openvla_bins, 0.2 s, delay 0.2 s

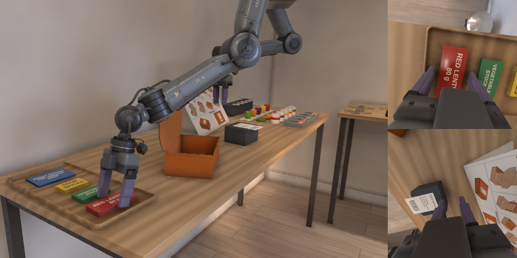R 119 -125 1428, -2 97 25, -76 -17 63, 34. L -210 178 820, -19 98 1, -78 -16 60, 77. Base. Camera 402, 2 -97 -24

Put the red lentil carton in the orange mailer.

128 128 128 128 128 128 92 128 128 128 128 128 128 139 128 128 128
